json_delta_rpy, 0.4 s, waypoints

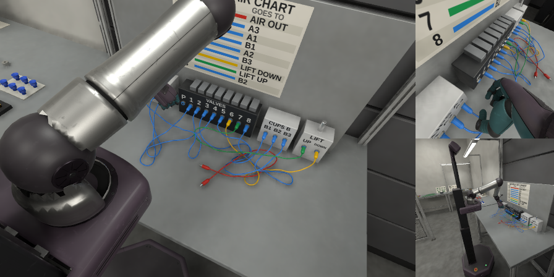R 554 143 967, 28 38 -88, 16 -92 -35, 14, tips 17 27 106, 17 68 108, 7 43 74, -10 41 63, -22 39 59. Base. Camera -39 -272 1584, 61 23 -76, 42 -90 7

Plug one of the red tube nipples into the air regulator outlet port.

{"arm": {"position": {"x": -46.2, "y": -66.2, "z": 3.3}, "rotation": {"roll": -4.5, "pitch": -1.1, "yaw": 31.6}, "thumb": {"thumb_x": 0.2, "thumb_y": -0.4, "thumb_z": -0.2}, "index": {"index_x": -0.7, "index_y": -0.2, "index_z": 0.1}, "middle": {"middle_x": 0.0, "middle_y": 0.0, "middle_z": 0.2}, "ring": {"ring_x": 0.0, "ring_y": -1.1, "ring_z": 2.5}, "little": {"little_x": 0.2, "little_y": 0.0, "little_z": 0.5}}, "base": {"forward": -0.1, "left": 0.0, "turn_left": 0.0}}
